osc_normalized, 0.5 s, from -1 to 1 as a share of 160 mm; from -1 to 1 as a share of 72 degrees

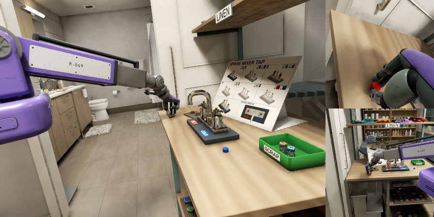R 707 263 18, 0 0 -100, 92 39 0, 12, tips 15 33 122, 24 60 122, 6 60 123, -8 29 68, -17 30 59. Base. Camera 180 -666 304, 45 87 -22, 87 -48 -13

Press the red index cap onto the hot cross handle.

[0.064, -0.407, 0.300, 0.000, 0.000, 0.000, 1.00, 0.000, 0.007, -0.007, 0.000, -0.006, -0.001, 0.000, 0.000, 0.000, 0.001, 0.000, -0.019, 0.003, 0.010, -0.017, 0.000, 0.000, 0.000]
